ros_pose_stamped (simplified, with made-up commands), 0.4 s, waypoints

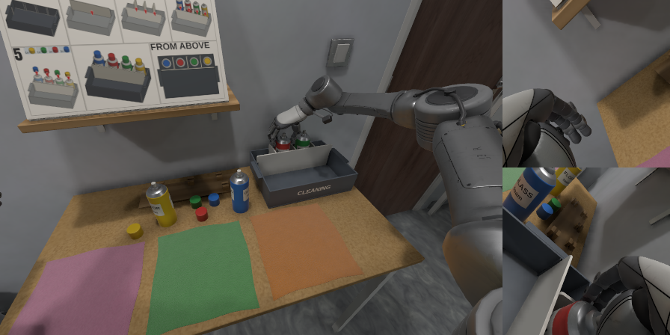R 770 -321 136, 26 -4 -97, 17 99 0, 49, tips 13 17 134, 26 83 136, 7 81 135, -11 75 132. L 489 397 249, -3 14 -99, -99 -15 1, 69, tips 12 -8 134, 25 -93 135, 6 -93 135, -11 -94 131. Base. Head -15 38. Camera 139 -22 546, 76 -20 -62, -26 -97 0
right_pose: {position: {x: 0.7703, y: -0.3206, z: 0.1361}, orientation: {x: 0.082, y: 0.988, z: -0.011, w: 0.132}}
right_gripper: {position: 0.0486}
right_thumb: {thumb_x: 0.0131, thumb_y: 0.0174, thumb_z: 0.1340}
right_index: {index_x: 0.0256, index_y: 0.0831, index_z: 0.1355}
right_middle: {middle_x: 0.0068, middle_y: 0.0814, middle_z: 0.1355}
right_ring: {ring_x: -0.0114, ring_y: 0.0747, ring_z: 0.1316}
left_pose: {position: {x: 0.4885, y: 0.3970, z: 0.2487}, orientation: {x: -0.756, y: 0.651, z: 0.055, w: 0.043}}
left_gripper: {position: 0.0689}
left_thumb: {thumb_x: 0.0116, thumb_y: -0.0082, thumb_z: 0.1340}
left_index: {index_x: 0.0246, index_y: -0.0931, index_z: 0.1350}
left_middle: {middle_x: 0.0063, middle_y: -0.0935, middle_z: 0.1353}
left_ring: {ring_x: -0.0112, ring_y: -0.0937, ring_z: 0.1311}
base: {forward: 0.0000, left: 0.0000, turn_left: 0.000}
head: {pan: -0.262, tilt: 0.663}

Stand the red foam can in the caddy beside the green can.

right_pose: {position: {x: 0.7703, y: -0.3212, z: 0.1361}, orientation: {x: 0.083, y: 0.988, z: -0.010, w: 0.132}}
right_gripper: {position: 0.0516}
right_thumb: {thumb_x: 0.0131, thumb_y: 0.0164, thumb_z: 0.1340}
right_index: {index_x: 0.0255, index_y: 0.0841, index_z: 0.1355}
right_middle: {middle_x: 0.0066, middle_y: 0.0836, middle_z: 0.1353}
right_ring: {ring_x: -0.0114, ring_y: 0.0768, ring_z: 0.1316}
left_pose: {position: {x: 0.4886, y: 0.3970, z: 0.2487}, orientation: {x: -0.756, y: 0.651, z: 0.055, w: 0.043}}
left_gripper: {position: 0.0692}
left_thumb: {thumb_x: 0.0119, thumb_y: -0.0077, thumb_z: 0.1340}
left_index: {index_x: 0.0246, index_y: -0.0930, index_z: 0.1350}
left_middle: {middle_x: 0.0063, middle_y: -0.0930, middle_z: 0.1354}
left_ring: {ring_x: -0.0111, ring_y: -0.0936, ring_z: 0.1311}
base: {forward: 0.0000, left: -0.0002, turn_left: 0.000}
